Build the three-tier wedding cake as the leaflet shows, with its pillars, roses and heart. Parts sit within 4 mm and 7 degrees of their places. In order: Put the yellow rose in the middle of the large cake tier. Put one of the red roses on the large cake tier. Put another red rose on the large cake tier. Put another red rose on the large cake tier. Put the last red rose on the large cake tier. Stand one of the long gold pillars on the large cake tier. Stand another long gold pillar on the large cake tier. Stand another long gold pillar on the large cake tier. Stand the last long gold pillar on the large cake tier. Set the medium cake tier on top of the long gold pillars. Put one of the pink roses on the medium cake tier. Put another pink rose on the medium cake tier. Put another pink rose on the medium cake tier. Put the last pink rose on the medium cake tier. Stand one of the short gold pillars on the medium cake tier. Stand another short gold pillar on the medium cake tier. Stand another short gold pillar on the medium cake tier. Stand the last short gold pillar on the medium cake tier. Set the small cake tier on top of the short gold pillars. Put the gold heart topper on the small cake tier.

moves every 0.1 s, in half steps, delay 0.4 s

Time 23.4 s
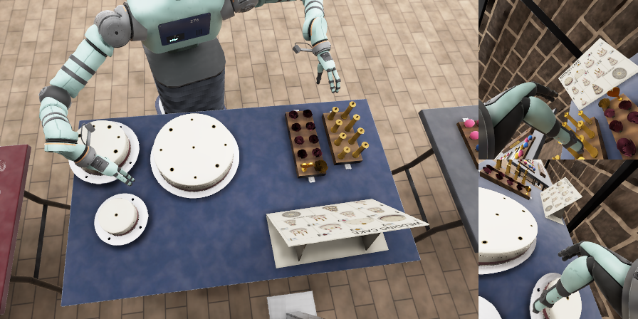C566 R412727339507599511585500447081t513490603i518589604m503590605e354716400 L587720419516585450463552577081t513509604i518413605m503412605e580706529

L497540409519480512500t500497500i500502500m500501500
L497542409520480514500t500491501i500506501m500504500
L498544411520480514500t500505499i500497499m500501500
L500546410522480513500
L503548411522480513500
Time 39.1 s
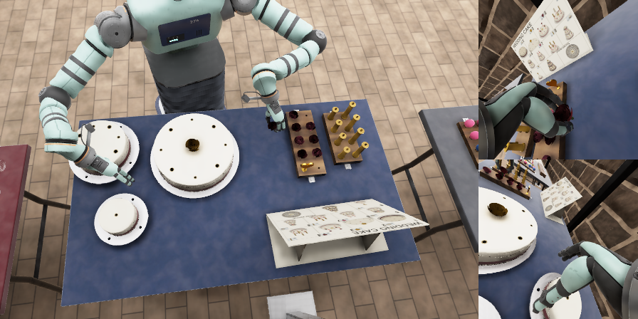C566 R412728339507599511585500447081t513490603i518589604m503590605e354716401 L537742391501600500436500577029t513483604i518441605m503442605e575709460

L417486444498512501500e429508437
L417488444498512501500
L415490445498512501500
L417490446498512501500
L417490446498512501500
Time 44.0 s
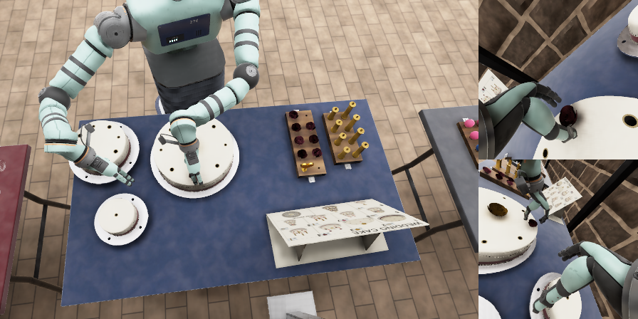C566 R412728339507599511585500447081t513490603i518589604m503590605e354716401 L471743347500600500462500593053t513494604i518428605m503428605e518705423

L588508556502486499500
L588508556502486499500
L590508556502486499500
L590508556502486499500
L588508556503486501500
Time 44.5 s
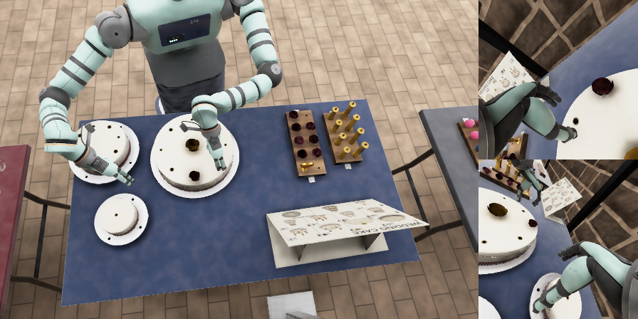C566 R412728339507599511585500447081t513490603i518589604m503590605e354716401 L494741360500600499452501588054t513494604i518428605m503428605e541711430

L587508555502486499500
L588510556502486499500
L590508556500486500500
L590508556500486500500
L587508555502486499500
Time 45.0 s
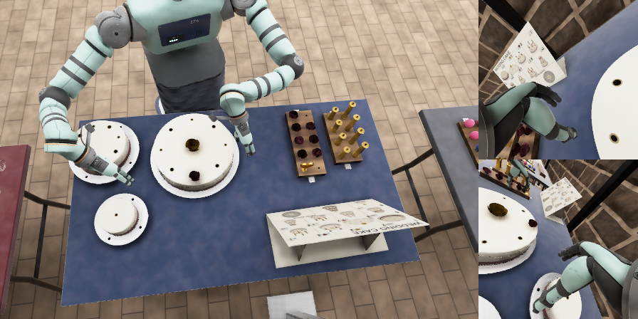C566 R412728339507599511585500447081t513490603i518589604m503590605e354716401 L518744375500600500441500581054t513494604i518428605m503428605e561714445

L587508555502486499500
L587508555502486499500
L587508555502486499500
L587508555500486500500
L582508552500488500500
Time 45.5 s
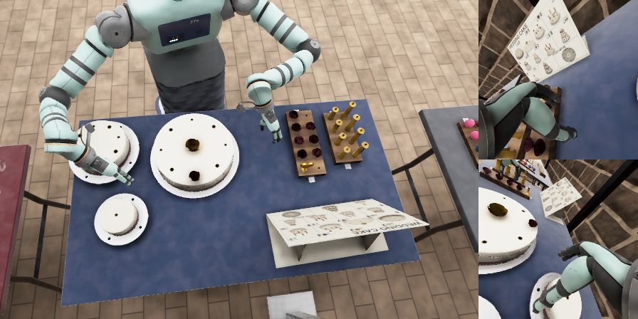C566 R412728339507599511585500447081t513490603i518589604m503590605e354716401 L542747389500600499431500573054t513494604i518428605m503428605e577712465

L562516540500490500500
L540522526
L518514513
L506502504502498499500
hold
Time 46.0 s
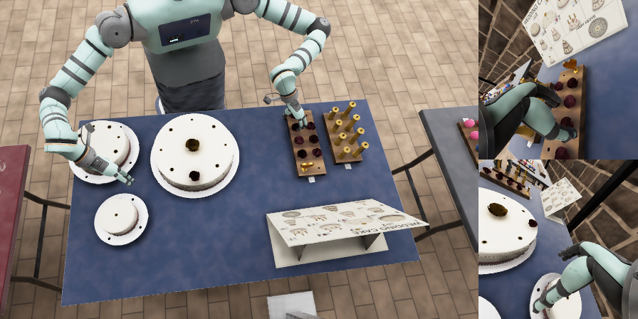C566 R412727339507599511585500447081t513490603i518589604m503590605e354716401 L565750404500600500423500564054t513494604i518428605m503428605e585707486

hold
hold
hold
L498498501
L497498499
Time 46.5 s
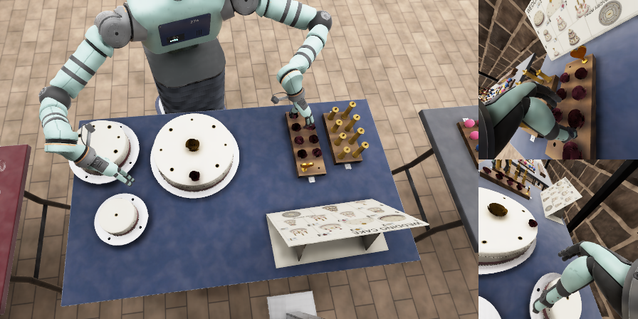C566 R412728339507599511585500447081t513490603i518589604m503590605e354716401 L569753406500600500421500562054t513494604i518428605m503428605e585707488

hold
L499496503
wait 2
L501522502t500495500i500506500m500505500
L501546502
L501550502t500495500i500506500m500505500
L499540503t500495500i500505500m500505500
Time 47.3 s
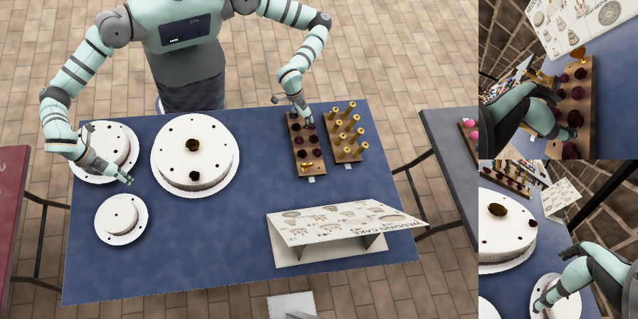C566 R412728339507599511585500447081t513490603i518589604m503590605e354716401 L569753406500600500422500562054t513494604i518428605m503428605e585707487

L499522503i500505500m500505500
Lt500496500i500505500m500505500
Lt500496500i500505500m500505500
Lt500501500i500499500m500505500
Lt500499500i500501500m501500500
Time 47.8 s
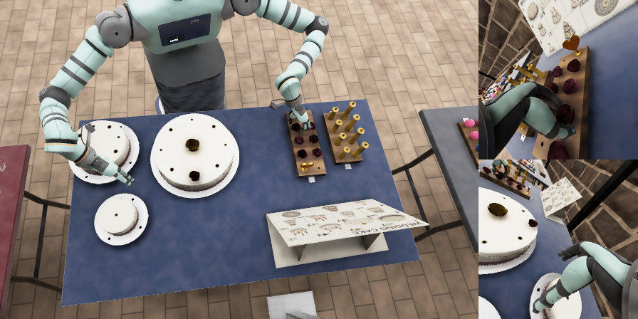C566 R413728339507599511585500447081t513490603i518589604m503590605e354716401 L569764406500600501422499562040t513488604i518436605m503434605e583713488

Lt500494499i500503499m500500499
Lt500491499i500506499m500502499
hold
L499492503m500504499
L499474503t501493499i499506499
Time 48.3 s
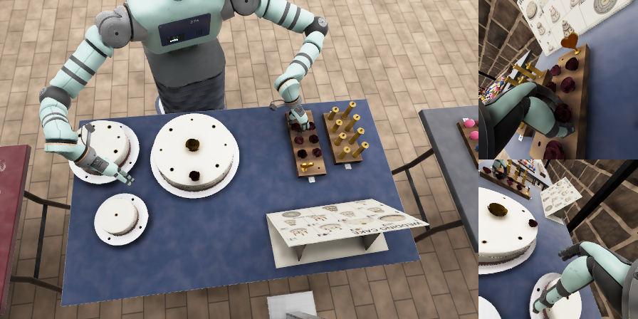C566 R413728339507599511585500447081t513490603i518589604m503590605e354716401 L569764406500600500422500562036t513487605i518437605m504438605e583713488

L496454500500502500500t501492499
L472438494500508500500
L444434487500516500500i500506499m500503500
L421448483500522500500t500491499
L406464478500526500500t500490498i500507499
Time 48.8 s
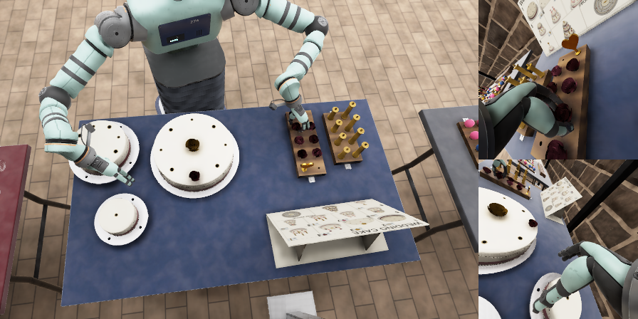C566 R413728339507599511585500447081t513490603i518589604m503590605e354716401 L569761406500600500422500562032t513484604i518439605m503439605e584711488

L401472476500528500500m500504499
L402474478498528501500t501489498i500508499m500505499
L402474478498528501500
L402474478501528502500
L402472478501530502500
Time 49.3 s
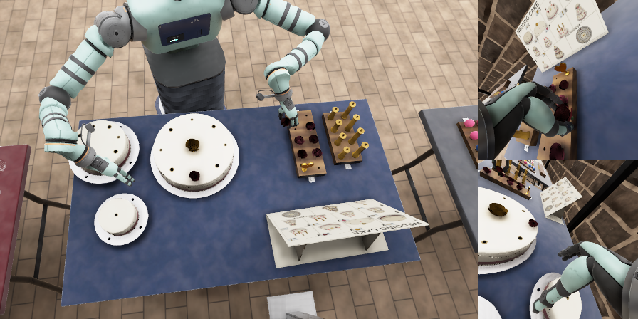C566 R412728339507599511585500447081t513490603i518589604m503590605e354716400 L549748401500600500435500576030t513483604i518440605m503440605e581710474

L402472478500530500500
L402474478500528500500
L402474478499528503500
L402474479499528503500
L402472479498528501500e437502443
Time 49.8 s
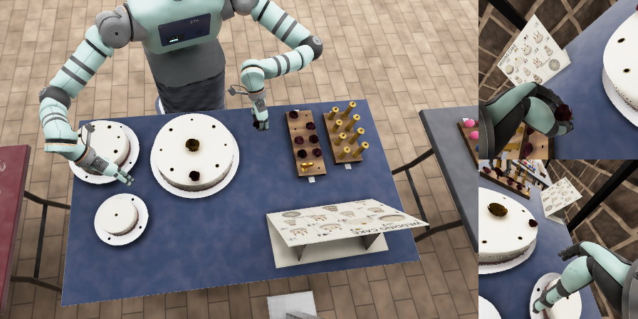C566 R412728339507599511585500447081t513490603i518589604m503590605e354716401 L522741394501600500458500591029t513483604i518441605m503441605e571711455

L404472479500528500500e433502447
L404474479501528502500
L402476479499528503500
L402476478498528501500
L402484478498530501500
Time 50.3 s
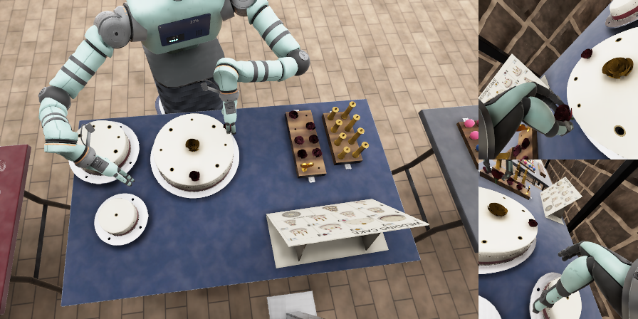C566 R412728339507599511585500447081t513490603i518589604m503590605e354716401 L494734387501600500484500599029t513483604i518442605m503442605e554710438

L402494478499530503500
L403504477499528503500
L403510477499528503500
L403518477499528503500
L410526478496526501500
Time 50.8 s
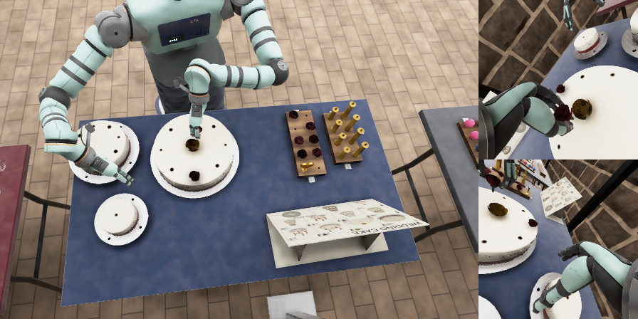C566 R412728339507599511585500447081t513490603i518589604m503590605e354716401 L466730380501600501512499599029t513483604i518442605m503442605e534708427

L435534486496520501500
L463536493499512503500
L486522497
hold
hold
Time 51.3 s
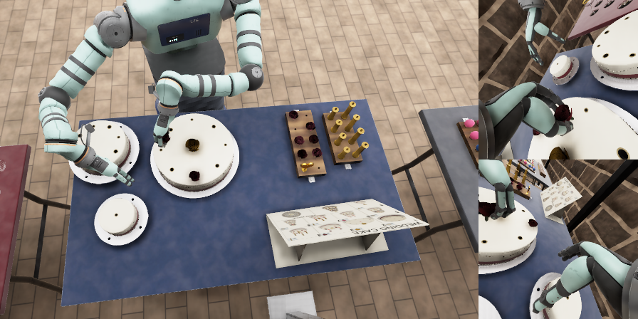C566 R412728339507599511585500447081t513490603i518589604m503590605e354716401 L440735373501600500536499593029t513483604i518442605m503442605e514710424

hold
hold
hold
L503496503
hold
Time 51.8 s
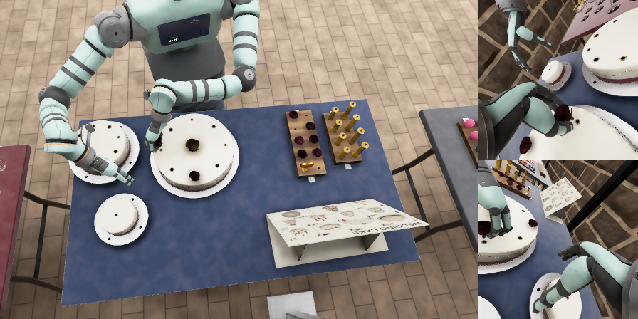C566 R412728339507599511585500447081t513490603i518589604m503590605e354716401 L437740372500600500540500592029t513483604i518442605m503442605e512712424

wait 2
L503512503
L505528502
L503528501
L501524502
L501524504
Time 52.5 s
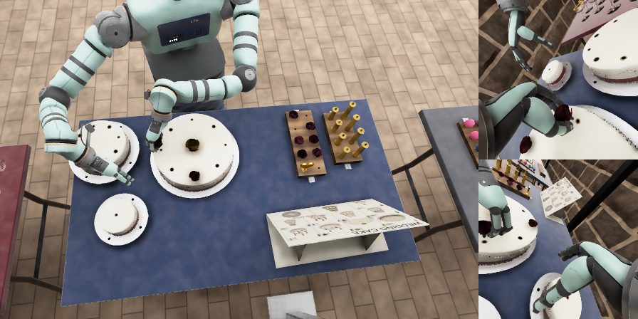C566 R412728339507599511585500447081t513490603i518589604m503590605e354716401 L437740372500600500540500592029t513483604i518442605m503442605e513713425

L501520504
L501510502
hold
hold
Lt501492499i499505499m501502500
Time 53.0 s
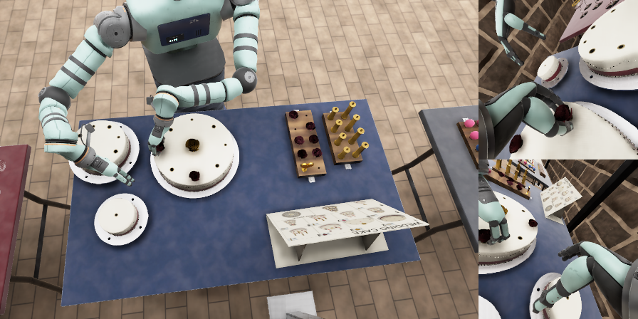C566 R412728339507599511585500447081t513490603i518589604m503590605e354716401 L437749372500600500540500592029t513483604i518442605m503442605e513717426

L501496504t500497500i500502500m500501500
Lt500501500i500499500m500499500
Lt500501500i500499500
Lt500502500i500498500m500498500
Lt500502500i500498500m500497500
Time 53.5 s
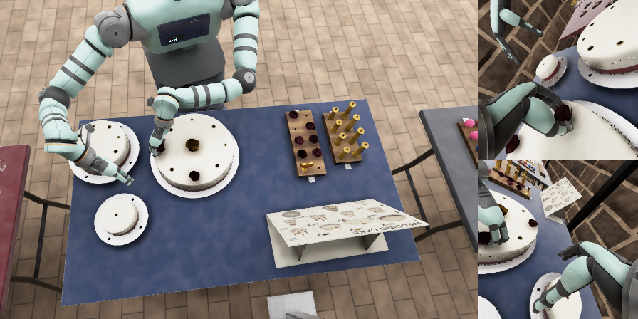C566 R412728339507599511585500447081t513490603i518589604m503590605e354716401 L437749372500600500540500592029t513483604i518441605m504441605e513717426

Lt500505500i500493500m500493500
Lt500510500i500489500m500489500
Lt500508500
L501490502t500504500m500494500
L503468503t500501500
L512446504500498500500
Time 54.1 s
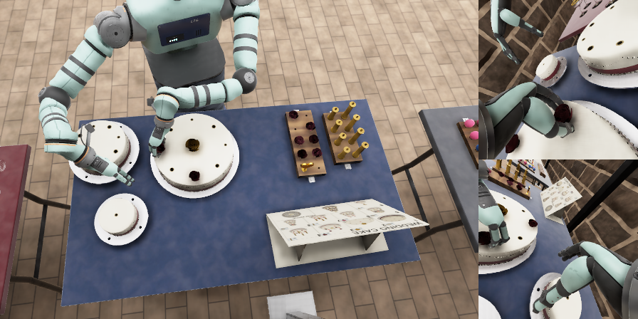C566 R412728339507599511585500447081t513490603i518589604m503590605e354716401 L437749372500600500540500592040t513488605i518435606m503435606e513717426

L544444509500488500500
L580454514500480500500
L601472517500476500500
L609486516500472500500
L612494517500472500500
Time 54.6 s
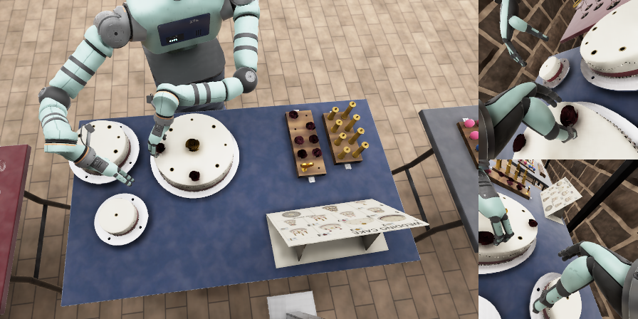C566 R412728339507599511585500447081t513490603i518589604m503590605e354716401 L440742373500600500538500593054t513494605i518428606m503428606e517714425

L610496518502472499500
L610500518502472499500
L609504516501472497500
L611508516501472497500e568510543
L612510517500472500500
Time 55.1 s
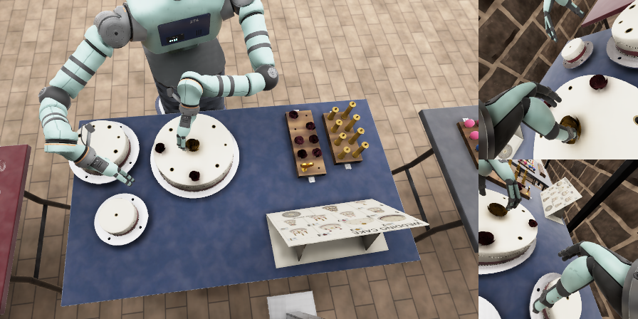C566 R412728339507599511585500447081t513490603i518589604m503590605e354716401 L468737376499600499514501599054t513494605i518428606m503427606e539715431

L610512518500472500500
L610512518502470499500
L609512516502472499500
L609510516500472500500
L609510516499472498500
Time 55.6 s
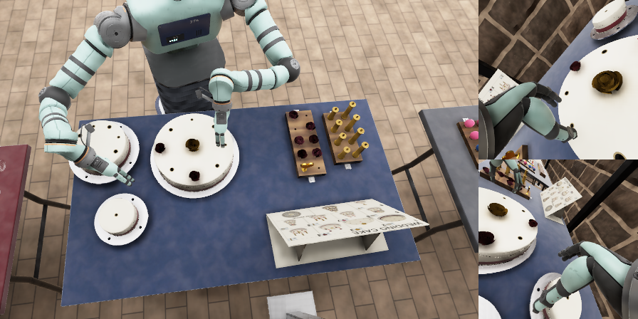C566 R412728339507599511585500447081t513490603i518589604m503590605e354716401 L498739380500600499488501599054t513494605i518428606m503427606e558716443

L609510516501472497500
L607510517502472499500
L607510517500472500500
L607510517499472498500
L607510517499472498500
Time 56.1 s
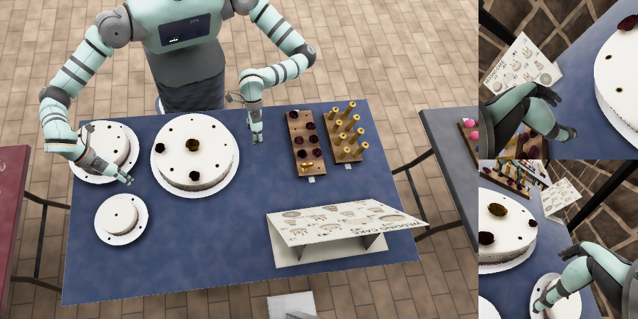C566 R412728339507599511585500447081t513490603i518589604m503590605e354716401 L528743384500600499462500592054t513494605i518428606m503427606e572715460

L607510517500472500500
L607510517500474500500
L609510516499474498500
L603512517499474498500
L578518513499478498500
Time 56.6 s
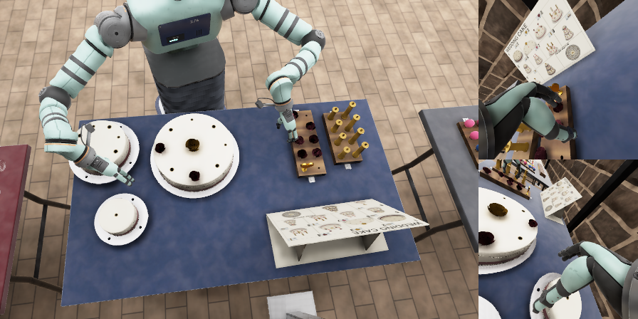C566 R412728339507599511585500447081t513490603i518589604m503590605e354716401 L558746389500600500439500579054t513494605i518428606m503427606e580712474

L550522507499486498500
L523516504
L503504503500498500500
L499496503
hold
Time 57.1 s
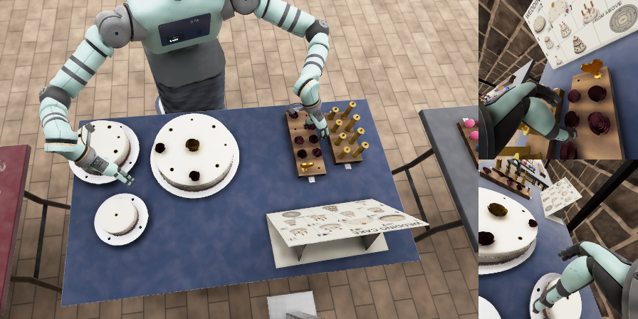C566 R413728339507599511585500447081t513490603i518589604m503590605e354716401 L584751392500600500422500563054t513494605i518428606m503427606e583711481

hold
hold
L498498501
L496498501
hold
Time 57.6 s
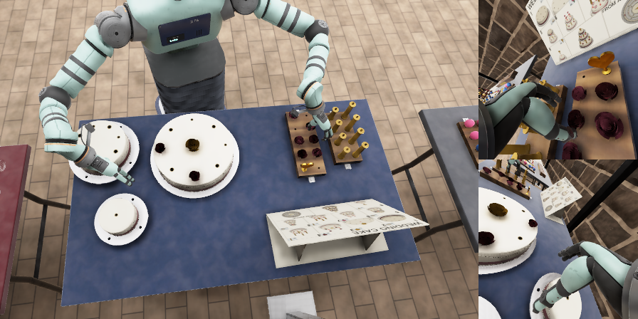C566 R412728339507599511585500447081t513490603i518589604m503590605e354716401 L586753392500600500421500562054t513494605i518428606m503427606e582712481

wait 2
L501522502t500495500i500504500m500505500
L501546502
L501548502i500504500m500505500
L501538502t500496500i500504500m500505500
L499522503t500496500i500505500m500506500
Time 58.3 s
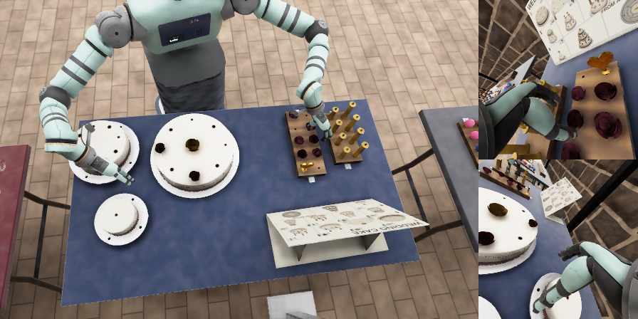C566 R412728339507599511585500447081t513490603i518589604m503590605e354716401 L585753392500600500421500562054t513494605i518428606m503428606e582713481

Lt500496500i500505500m500506500
Lt500496500i500506500m500506500
Lt500496500i500506500m500506500
Lt500499500i500501500m500501500
Lt500495499i499503499m500502499
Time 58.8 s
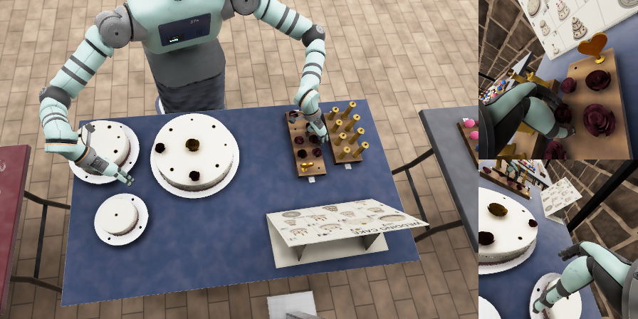C566 R413728339507599511585500447081t513490603i518589604m503590605e354716401 L585764392500600500421500562039t513487605i518435606m503436606e581717481

Lt500491498i499505498m500503498
Lt501488498i500507498m500504498
L499492503t500493499i500504499m500503499
L501474502
L498450501500502500500
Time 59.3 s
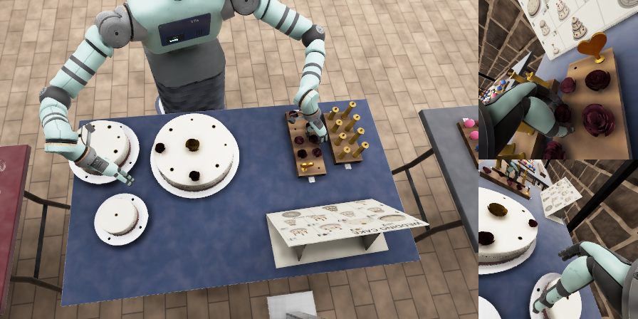C566 R413728339507599511585500447081t513490603i518589604m503590605e354716401 L585764392500600500421500562034t513486605i518439605m503439606e581717481

L484428502500506500500
L465418498500510500500t500493499i500505499m501504499
L437436492500520500500
L410462487500532500500t501491499i500506500
L398478485500536500500t501490498i500506499
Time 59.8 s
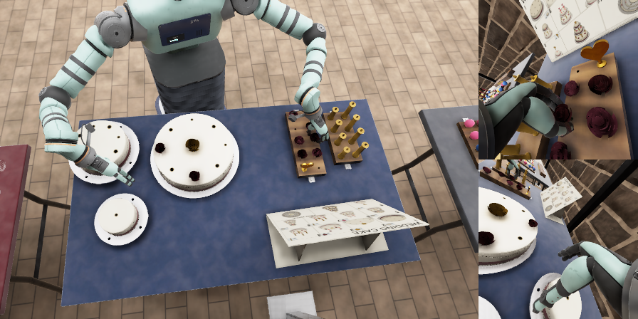C566 R413728339507599511585500447081t513490603i518589604m503590605e354716401 L585757392500600500422500563032t513484604i518440605m503440605e582713481

L396484486500534500500t501489498m500504499
L396484486501534502500t501489498i499507499m500505499
L397484488501536502500
L396482486501536502500
L396482486501536502500
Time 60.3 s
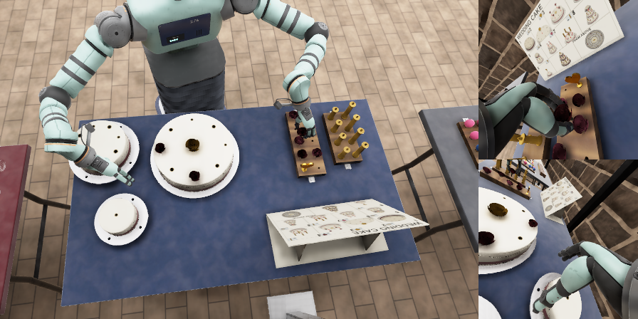C566 R412728339507599511585500447081t513490603i518589604m503590605e354716401 L563745389501600499440501580030t513483604i518441605m504440605e581712474

L396482486500536500500
L397484488500536500500
L399484487499534503500t500490498i500505498
L398484485499534503500i500506498
L396482486500536500500e449510445
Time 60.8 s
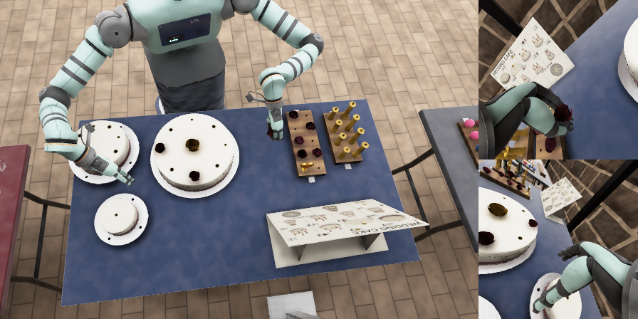C566 R412728339507599511585500447081t513490603i518589604m503590605e354716401 L534741385501600500471500596029t513483604i517442605m504441605e574714461

L401486488500534500500i500505499m500503499
L426502492499526503500t501492499i500504499
L455518496499516503500t501491498i500505499
L481514501t501492499i500504499
L497502503500502500500t500493499
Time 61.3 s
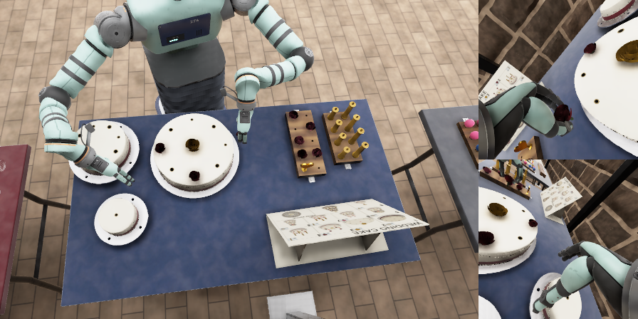C566 R412728339507599511585500447081t513490603i518589604m503590605e354716401 L505737380501600500504500600029t513483604i518442605m504441605e561715446

hold
hold
hold
hold
hold
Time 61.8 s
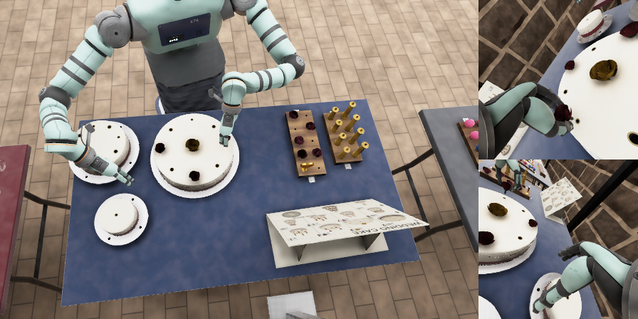C566 R412728339507599511585500447081t513490603i518589604m503590605e354716401 L497740379500600500515500599029t513483604i518441605m503441605e558717444

L503498503
hold
L501496504
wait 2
L501512502
L500528500
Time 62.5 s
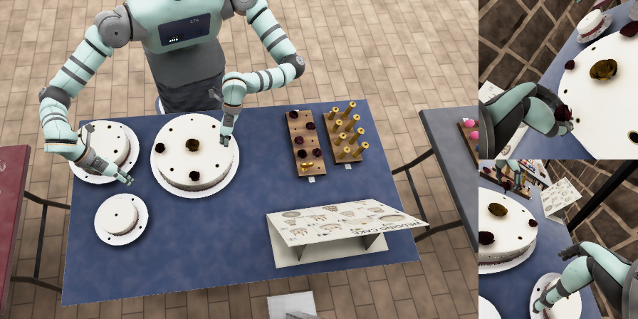C566 R412728339507599511585500447081t513490603i518589604m503590605e354716401 L497740379500600500515500599029t513483604i518441605m503441605e558718444

L499530503
L501524502
L501522502
L501520504
L501512504
hold
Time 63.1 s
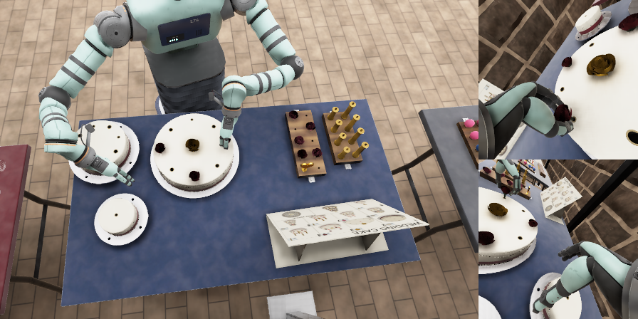C566 R412728339507599511585500447081t513490603i518589604m503590605e354716401 L497746379500600500515500599029t513483604i518441605m503441605e557721446

hold
hold
L501496502t500496500i500502500m500501500
L501494502t500499500i500501500m500501500
Lt500501500i500499500m500499500
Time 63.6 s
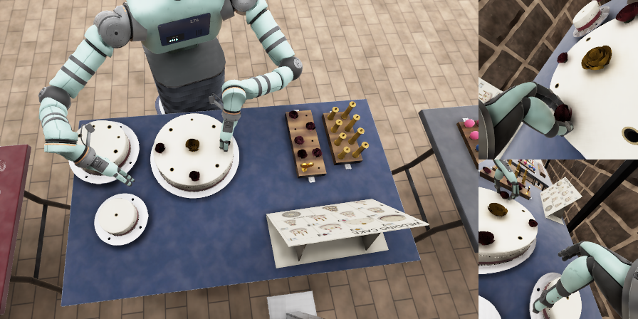C566 R412728339507599511585500447081t513490603i518589604m503590605e354716401 L497750379500600500515500599029t513483604i518441605m503441605e557723447

Lt500501500i500498500m500498500
Lt500502500i500497500m500497500
Lt500502500i500497500m500497500
Lt500508500i500491500m500491500
Lt500509500i500490500m500490500
Lt500506500m500492500
L501492504
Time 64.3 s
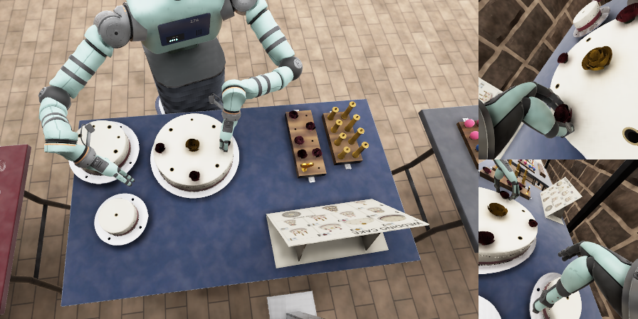C566 R412728339507599511585500447081t513490603i518589604m503590605e354716401 L497749379500600500515500599036t513486605i518438605m503438605e557723447

L503470503m500498500
L513448501500504500500
L547454499500514500500
L584474500500524500500
L603492499500530500500
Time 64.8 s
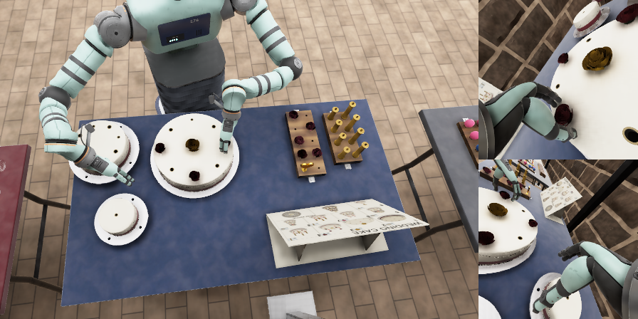C566 R412728339507599511585500447081t513490603i518589604m503590605e354716401 L497747379500600500515500599053t513494605i518428605m503428605e558722446

L608506497500532500500e540508555
L608512497500532500500e531512548
L606514498500532500500
L606512498500532500500
L606512498499532498500
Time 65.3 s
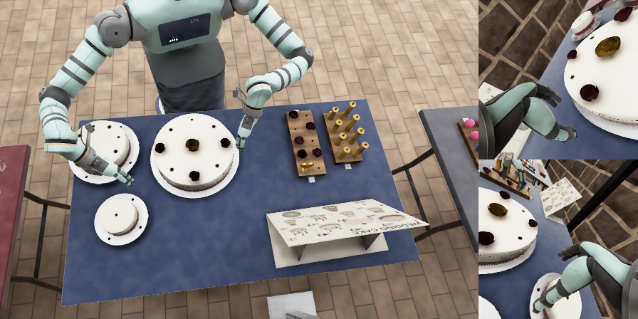C566 R413728339507599511585500447081t513490603i518589604m503590605e354716401 L519742378500600500536500593054t513494605i518428605m503427605e569718457

L606514498499532498500
L604514499499532498500
L604514499499532498500
L600516498499530498500
L577520499499524498500
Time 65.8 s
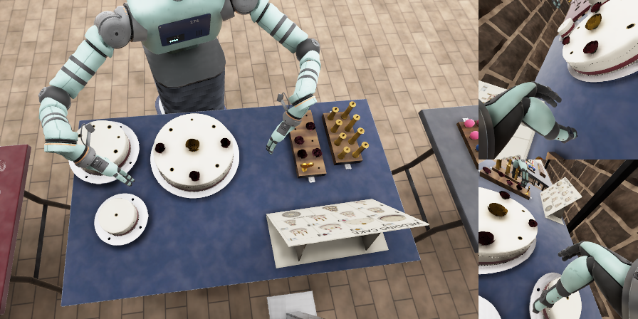C566 R412727339507599511585500447081t513490603i518589604m503590605e354716401 L548746377500600500563500578054t513494605i518428605m503427605e574718464

L547524499499516498500
L522514500
L505502502
hold
hold
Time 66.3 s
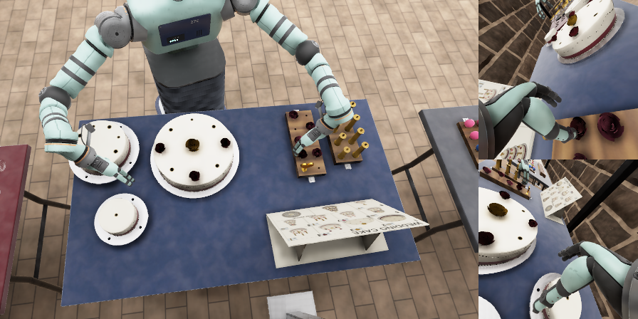C566 R413728339507599511585500447081t513490603i518589604m503590605e354716401 L572752376499600500580501560054t513494605i518428605m503427605e571715457

hold
hold
hold
L496496501
hold
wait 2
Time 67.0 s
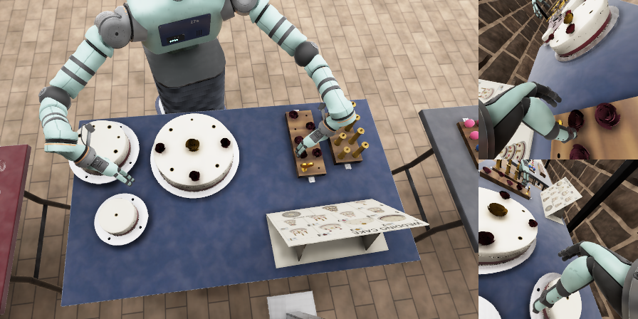C566 R412728339507599511585500447081t513490603i518589604m503590605e354716401 L572753376500600500580500560054t513494605i518428605m503427605e571715457

L500522506t500495500i500505500m500505500
L503548507
L502550506t500495500i500505500m500505500
L499538503t500496500i500505500m500505500
L499520503t500496500i500505500m500505500
